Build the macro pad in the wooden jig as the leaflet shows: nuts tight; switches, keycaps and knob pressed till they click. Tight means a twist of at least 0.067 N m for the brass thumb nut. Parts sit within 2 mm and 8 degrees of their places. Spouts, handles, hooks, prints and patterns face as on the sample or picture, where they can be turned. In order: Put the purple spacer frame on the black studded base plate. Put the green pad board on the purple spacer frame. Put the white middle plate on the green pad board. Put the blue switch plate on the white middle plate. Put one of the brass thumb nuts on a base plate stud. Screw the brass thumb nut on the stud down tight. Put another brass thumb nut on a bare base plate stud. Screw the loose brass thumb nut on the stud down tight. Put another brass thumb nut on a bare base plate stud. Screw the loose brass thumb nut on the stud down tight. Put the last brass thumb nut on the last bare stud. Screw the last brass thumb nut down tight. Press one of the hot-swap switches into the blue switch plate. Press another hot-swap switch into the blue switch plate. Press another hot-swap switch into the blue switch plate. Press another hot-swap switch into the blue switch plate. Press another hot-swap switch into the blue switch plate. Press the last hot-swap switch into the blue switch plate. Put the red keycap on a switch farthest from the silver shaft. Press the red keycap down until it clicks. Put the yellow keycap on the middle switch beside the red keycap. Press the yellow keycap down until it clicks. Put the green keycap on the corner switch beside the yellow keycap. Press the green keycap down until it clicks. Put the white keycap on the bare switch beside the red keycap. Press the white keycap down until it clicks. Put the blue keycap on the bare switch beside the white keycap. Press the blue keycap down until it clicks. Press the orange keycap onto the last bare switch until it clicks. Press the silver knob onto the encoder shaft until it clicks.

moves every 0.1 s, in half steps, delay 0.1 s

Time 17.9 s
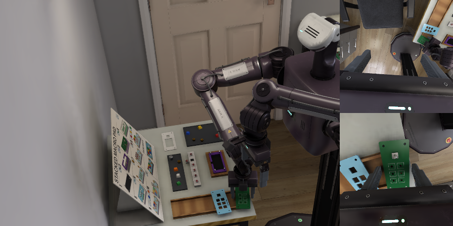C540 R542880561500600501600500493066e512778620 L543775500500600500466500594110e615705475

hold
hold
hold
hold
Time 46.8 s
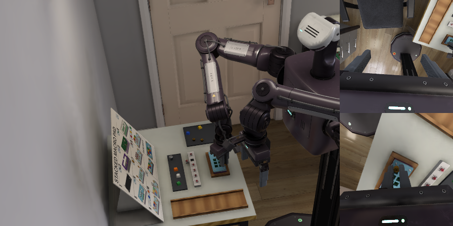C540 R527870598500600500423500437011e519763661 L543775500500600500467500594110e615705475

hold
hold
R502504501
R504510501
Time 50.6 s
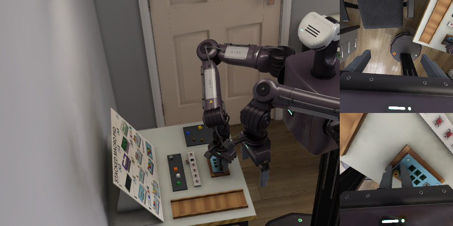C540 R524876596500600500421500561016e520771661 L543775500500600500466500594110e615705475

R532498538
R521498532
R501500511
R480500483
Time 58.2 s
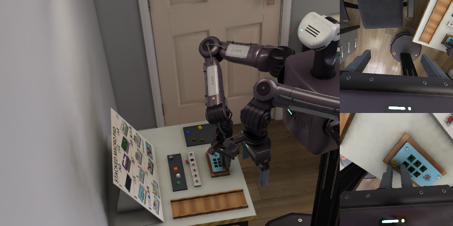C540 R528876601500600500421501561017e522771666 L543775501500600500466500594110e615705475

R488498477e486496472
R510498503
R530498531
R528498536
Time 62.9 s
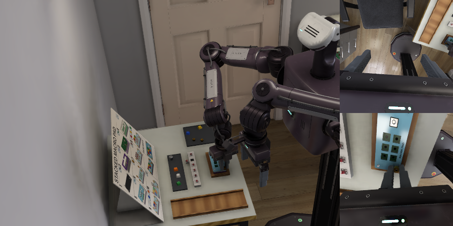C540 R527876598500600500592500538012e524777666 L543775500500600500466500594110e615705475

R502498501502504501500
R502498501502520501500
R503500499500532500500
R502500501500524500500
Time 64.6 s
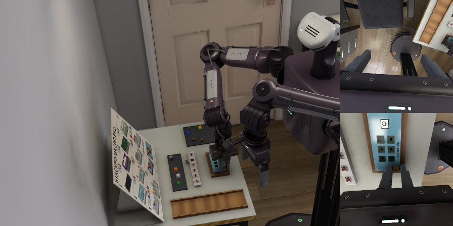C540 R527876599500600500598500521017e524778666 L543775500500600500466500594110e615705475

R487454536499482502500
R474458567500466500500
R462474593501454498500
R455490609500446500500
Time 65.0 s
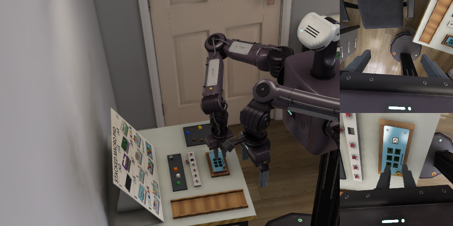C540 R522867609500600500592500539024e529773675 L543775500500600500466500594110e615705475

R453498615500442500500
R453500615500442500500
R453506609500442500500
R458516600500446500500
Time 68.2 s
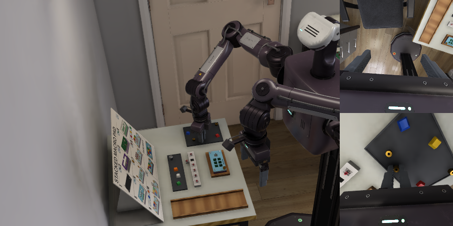C540 R505881648500600500546500589011e549770692 L543775500500600500466500594110e615705475

R505450491500478500500
R509444484500454500500
R510454476500434500500
R510472474500422500500
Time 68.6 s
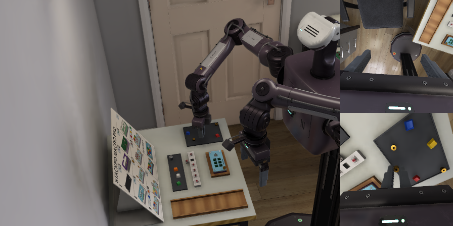C540 R506871646500600500529500596011e552768693 L543775500500600500466500594110e615705475

R511484472500418500500
R511492472500418500500
R511496472500418500500e478498489
R511496472500418500500e476496488
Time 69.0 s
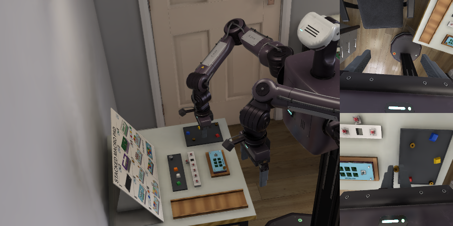C540 R508867640500600500468500595011e550768693 L543775500500600500466500594110e615705475

R511496472499418502500
R511498472500418500500
R511500472500418500500
R511500472500418500500
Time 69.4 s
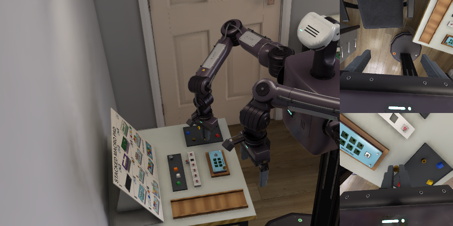C540 R510867634500600500418500557011e547767690 L543775500500600500466500594110e615705475

R511498472500418500500
R511498472500418500500
R511500472500418500500
R510502474500420500500e476496484
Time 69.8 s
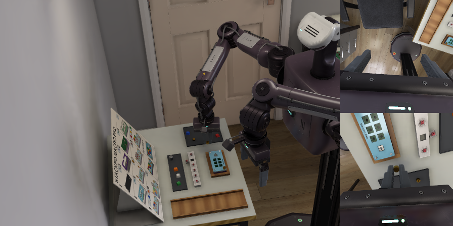C540 R511867628500600500400500498011e543768688 L543775500500600500466500594110e615705475

R510504476500430500500
R508504482500444500500
R507508490500466500500
R503512497
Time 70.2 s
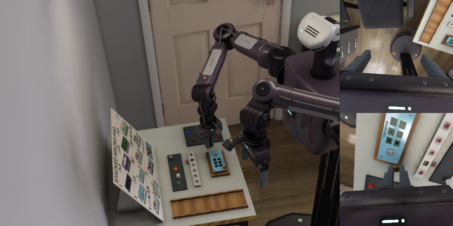C540 R513868623500600500415500447011e539768685 L543775500500600500466500594110e615705475

R503508499500498500500
hold
hold
R504500501
R503502503
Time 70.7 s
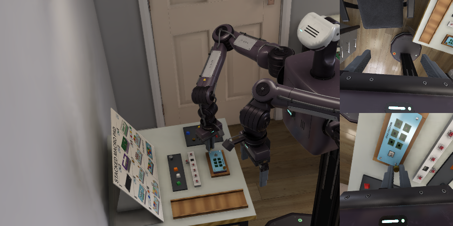C540 R513870623500600500419500442011e538768684 L543775500500600500466500594110e615705475

R504506501
R502508501
R503510499
R503514499
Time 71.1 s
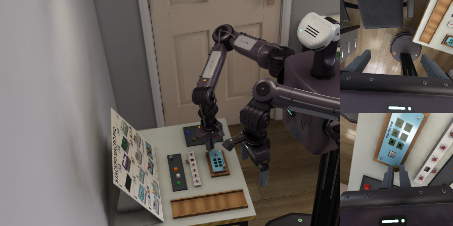C540 R514871623500600500418500442011e538769684 L543775500500600500466500594110e615705475

R502514501
R502510501499500502500
R503508499
R503506499
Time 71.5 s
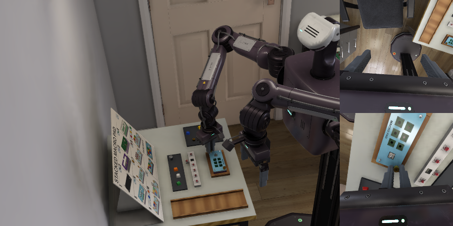C540 R514875623500600500418500442011e538770684 L543775500500600500466500594110e615705475

hold
hold
R502500501500546500500
R502500501500594500500
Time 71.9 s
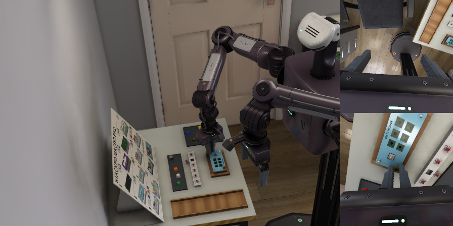C540 R514875623500600500418500442011e537770683 L543775500500600500466500594110e615705475

R502500501500610500500
R502500501500610500500e497500497
R502500501500610500500
R502500501500604500510
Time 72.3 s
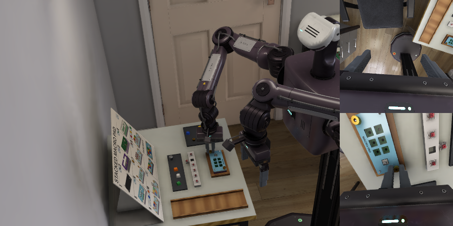C540 R514875623500600500401500516011e538771684 L543775500500600500466500594110e615705475

R502500501500564500505
hold
hold
R503500499500500500500
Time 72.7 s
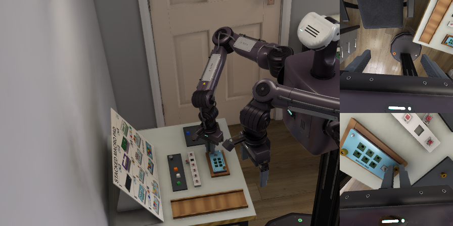C540 R514875623500600500421500561011e538771684 L543775500500600500466500594110e615705475

R503498499
R501498498
R494500487
R488502477
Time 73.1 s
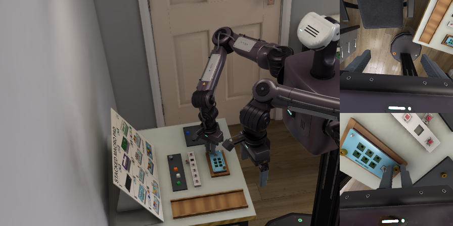C540 R514876623500600500421500561016e538771684 L543775500500600500466500594110e615705475

R495502482
R507500492
R522498516
R533498536
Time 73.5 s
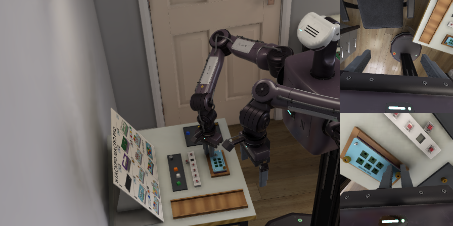C540 R512876620501600500421500561016e535772681 L543775500500600500466500594110e615705475

R527500534
R506500513
R484500484500500500500
R472498464
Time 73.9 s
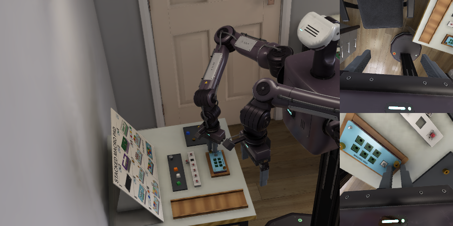C540 R516876625500600500421500561016e540771685 L543775501500600500466500594110e615705475

R483498467
R504498487
R524498516
R534498538
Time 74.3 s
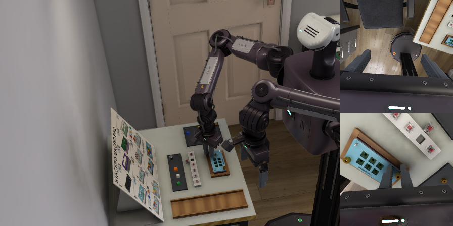C540 R512876619500600500421500561016e535773681 L542776500500600500466500594110e615705475

R529502534
R506500513
R485498483
R470498463
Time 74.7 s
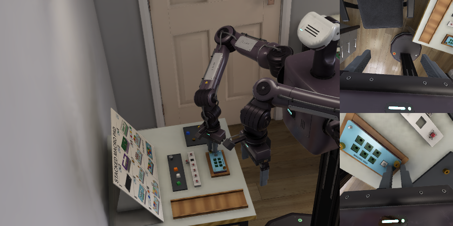C540 R516876625500600500421500561016e540772686 L543775501500600500467500594110e615705475

R482500469e467500471
R504498489
R524496516
R534498538
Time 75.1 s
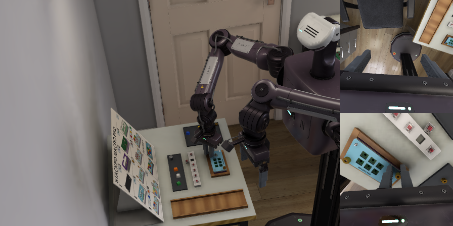C540 R512876620500600500421500561016e535772681 L542776500500600500466500594110e615705475

R527502534
R507500511
R483498482
R470498463
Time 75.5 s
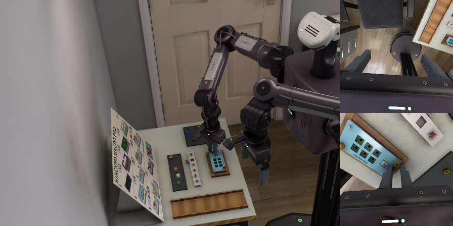C540 R516876625500600500421500561016e540771685 L543775501500600500467500594110e615705475

R483498467
R504498489
R524498518
R534498538
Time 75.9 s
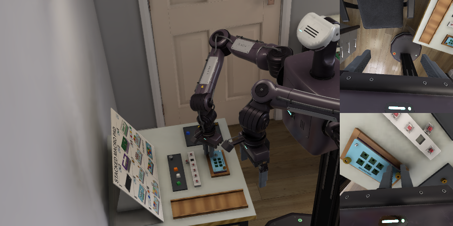C540 R512876619500600500421500561016e535772681 L542776500500600500466500594110e615705475

R529500534
R506500513
R483500482
R470500461
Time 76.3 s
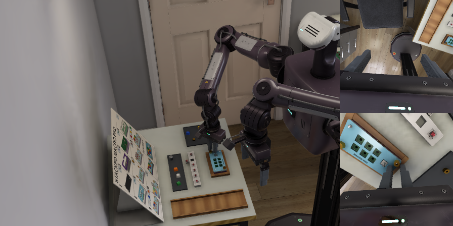C540 R516876626500600500421500561016e540771686 L543775501500600500467500594110e615705475

R483498467
R504498489
R524498518
R534498538
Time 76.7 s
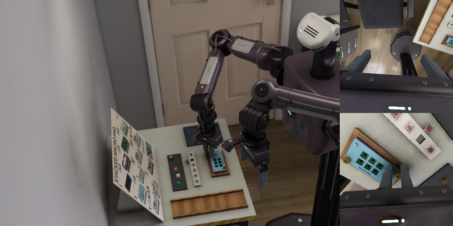C540 R512876619500600500421500561016e535772681 L542776500500600500466500594110e615705475

R528500532
R505500512
R482500484
R472498464
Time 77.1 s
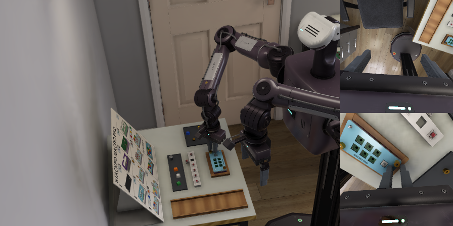C540 R516876625500600500421500561016e540771686 L543775501500600500467500594110e615705475

R485498468
R504498489
R524498516
R535498536
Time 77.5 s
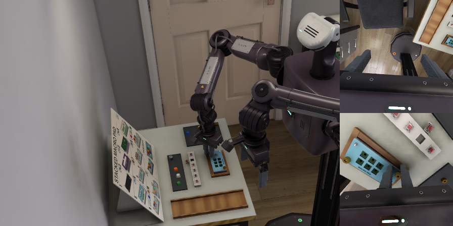C540 R512876620500600500421500561016e535773681 L543776500500600500466500594110e615705475

R526500531
R508500515
hold
R498498499
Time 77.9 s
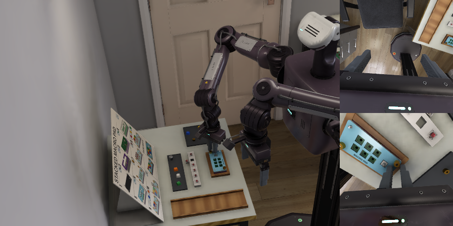C540 R516876625500600500421500561016e540772686 L543775501500600500466500594110e615705475

R500498500
hold
hold
hold
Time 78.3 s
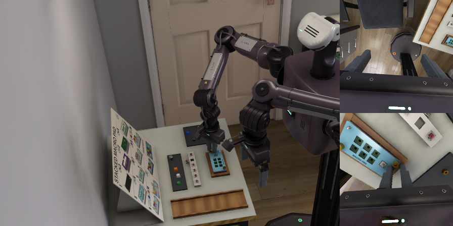C540 R516876625500600500421500561016e541771686 L543776500500600500466500594110e615705475

hold
hold
R503498499
hold
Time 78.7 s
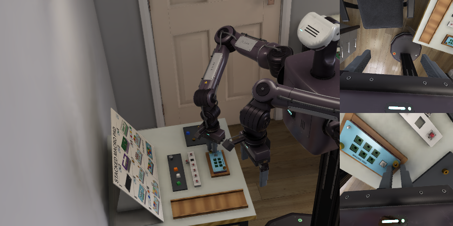C540 R516876626500600500421500561016e541771686 L543775500500600500466500594110e615705475

hold
R488498479
R474500462e457502463
R483500467e465500470
R502498488
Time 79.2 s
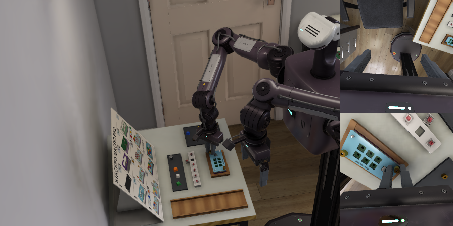C540 R513876622500600500421500561016e536772682 L543775501500600500466500594110e615705475

R524498516
R535498536
R528500532
R506498513
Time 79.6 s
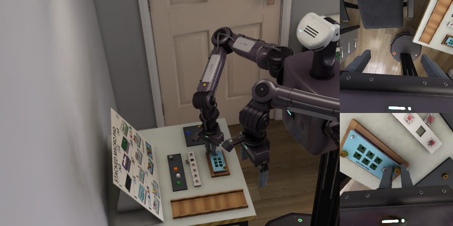C540 R515876623499600500421500561017e539771685 L543776500500600500466500594110e615705475

R483498482
R470500461
R483500467
R504498489
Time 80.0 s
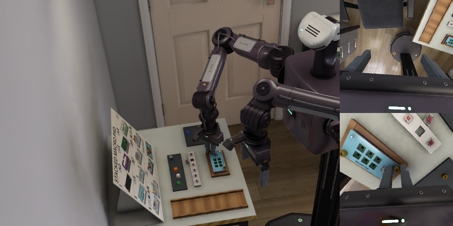C540 R513876621500600500421500561016e536772682 L543775500500600500466500594110e615705475

R524496518
R534498538
R531502535
R508500513
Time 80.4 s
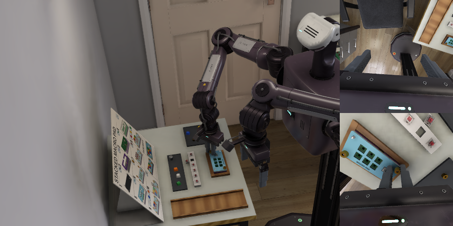C540 R515876623499600500421499561017e539771685 L543776500500600500466500594110e615705475

R483498482
R470498463
R482500469
R506500489
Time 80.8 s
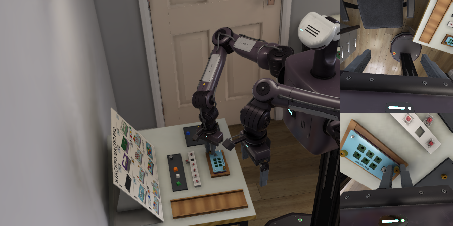C540 R513876621500600500421500561016e536772682 L543775500500600500466500594110e615705475

R524498516
R535496536
R528500532
R506500513
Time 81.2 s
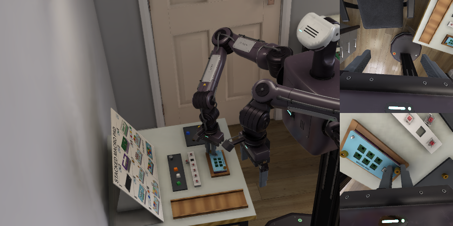C540 R515876623499600500421499561017e539772685 L543775500500600500466500594110e615705475

R484500484
R472498464
R482498469
R504498489
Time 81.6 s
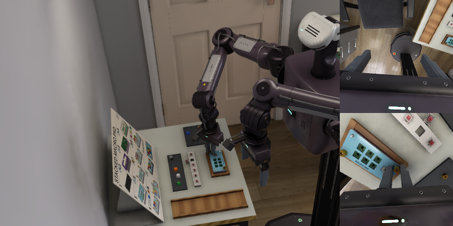C540 R513876621500600500421500561016e536772682 L543775500500600500466500594110e615705475

R524498516
R535498536
R527500534
R506500513
